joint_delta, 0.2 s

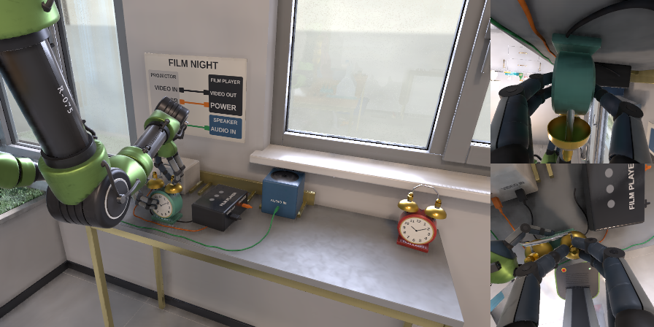R joints -22 9 96 32 -79 106, 545 10 155, 26 0 -97, 2 -100 1, 8, tips 0 -13 145, 12 8 146, -12 17 147. L joints 5 0 71 83 -40 156, 537 64 66, 16 -90 -42, 99 17 0, 44, tips 0 31 145, 12 -30 146, -12 -30 146. Torso joints 696. Base. Camera -94 -657 578, 78 49 -38, 54 -84 2

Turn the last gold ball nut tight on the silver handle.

R545560418608286202503t500498500i500503500m500499500 L499500495501505497485t500472491i500524492m500523494 B500500500
